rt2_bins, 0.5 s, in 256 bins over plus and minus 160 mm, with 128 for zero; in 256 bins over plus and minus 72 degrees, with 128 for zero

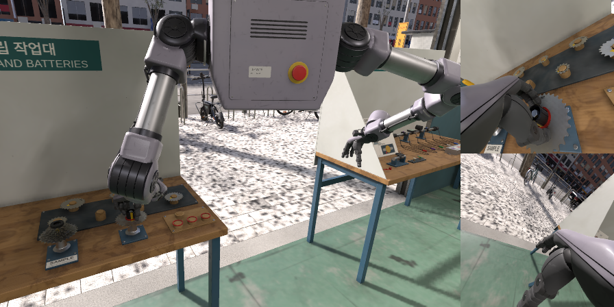R 372 -509 247, 0 0 -100, 100 0 0, 96, tips 15 -12 123, 26 105 124, 5 106 125, -16 106 122, -40 102 103. L 253 427 88, 2 2 -100, -71 -71 -3, 51, tips 15 -14 125, 23 -79 125, 5 -79 125, -11 -40 63, -27 -39 57. Base. Camera -718 180 666, 94 -12 -33, -12 -99 3

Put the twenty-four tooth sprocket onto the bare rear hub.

0 128 128 128 128 128 128 0 128 128 128 128 128 128 128 128 128 128 128 128 128 128 128 128 128 137 128 128 128 120 128 128 128 128 127 128 128 128 128 128 128 129 128 129 129 128 128 128
